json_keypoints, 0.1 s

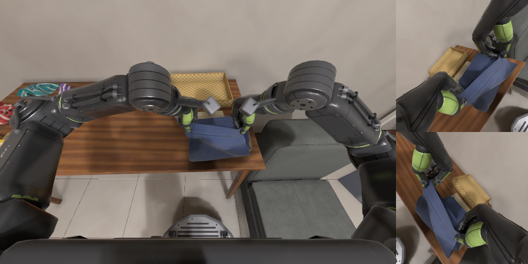R 388 -131 1008, -5 1 -100, 91 40 -4, 1, tips 13 30 126, 20 46 119, 5 46 114, -13 57 122, -28 49 109. L 383 23 1010, -6 -3 -100, -94 34 4, 0, tips 13 -40 123, 22 -50 126, 3 -49 127, -13 -47 121, -28 -49 109. Base. Head 0 52. Camera 98 -1 1352, 62 0 -79, 0 -100 0
{"right": {"points": [394.0, -131.8, 1127.6, 378.1, -135.1, 1008.3, 397.4, -126.6, 1007.3], "thumb": [13.5, 30.0, 126.2], "index": [20.3, 46.5, 118.7], "middle": [4.8, 45.6, 114.0], "ring": [-12.6, 57.1, 122.0], "little": [-27.7, 48.8, 109.5]}, "left": {"points": [389.9, 26.3, 1129.3, 373.5, 26.1, 1010.0, 392.3, 19.2, 1009.1], "thumb": [13.2, -40.4, 122.7], "index": [22.0, -50.4, 125.7], "middle": [3.1, -49.2, 126.5], "ring": [-13.0, -46.6, 121.4], "little": [-28.0, -49.1, 109.3]}, "base": [0.0, 0.0, 0.000], "head": [0.000, 0.906]}

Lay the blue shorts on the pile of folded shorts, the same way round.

{"right": {"points": [393.8, -132.3, 1127.4, 378.1, -135.7, 1008.0, 396.3, -127.7, 1007.1], "thumb": [12.8, 43.8, 123.3], "index": [20.3, 41.8, 116.9], "middle": [5.4, 40.0, 110.1], "ring": [-12.7, 57.0, 122.0]}, "left": {"points": [389.7, 26.5, 1129.4, 373.4, 26.3, 1010.1, 392.1, 19.5, 1009.2], "thumb": [21.8, -77.9, 99.5], "index": [17.5, -22.7, 110.5], "middle": [5.6, -33.7, 117.4], "ring": [-13.0, -47.1, 121.5], "little": [-27.9, -49.8, 109.3]}, "base": [1.7, 0.0, 0.000], "head": [0.002, 0.905]}
